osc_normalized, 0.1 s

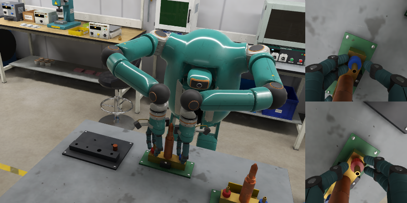R 508 -82 59, 0 -1 -100, -81 -58 1, 28, tips 0 -23 145, 12 22 147, -12 22 147. L 509 27 61, 0 -1 -100, 95 31 -1, 27, tips 0 23 145, 12 -22 147, -12 -22 146. Base. Camera 1267 120 681, -85 -25 -47, -31 95 6

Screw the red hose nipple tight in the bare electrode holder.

[-0.003, -0.002, 0.000, -0.003, 0.002, 0.164, 0.55, 0.000, 0.000, 0.000, 0.000, 0.000, 0.000, 0.000, 0.000, 0.000, 0.000, 0.000, 0.000, 0.006, 0.012, 0.148, 0.55, 0.000, 0.000, 0.000, 0.000, 0.000, 0.000, 0.000, 0.000, 0.000, 0.000, 0.000, 0.000]
